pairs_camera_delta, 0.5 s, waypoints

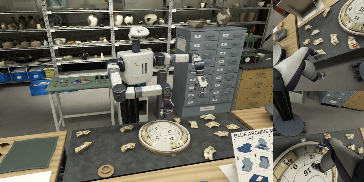R 205 177 1419, -21 97 7, 52 5 85, 53, tips 16 12 124, 24 81 125, 6 81 125, -10 40 66, -21 39 59. L 505 6 1557, -13 74 66, -42 -64 64, 54, tips 15 -12 124, 24 -81 125, 6 -81 126, -10 -40 66, -21 -39 59. Base. Camera 849, -2 -92 -40

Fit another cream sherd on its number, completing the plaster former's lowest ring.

R: position x=-175 y=+16 z=-74 rotation rx=+6.3 ry=+29.5 rz=+5.6 grip=+1 thumb thumb_x=+0 thumb_y=+0 thumb_z=+0 index index_x=+0 index_y=+0 index_z=+0 middle middle_x=+0 middle_y=+0 middle_z=+0 ring ring_x=+0 ring_y=+0 ring_z=-1 little little_x=+0 little_y=-1 little_z=+1 | L: position x=+0 y=+0 z=+0 rotation rx=+0.0 ry=+0.0 rz=-0.1 grip=+1 thumb thumb_x=+0 thumb_y=+0 thumb_z=+0 index index_x=+0 index_y=+0 index_z=+0 little little_x=+0 little_y=+0 little_z=+0 | base forward=+0 left=+0 turn_left=+0.0
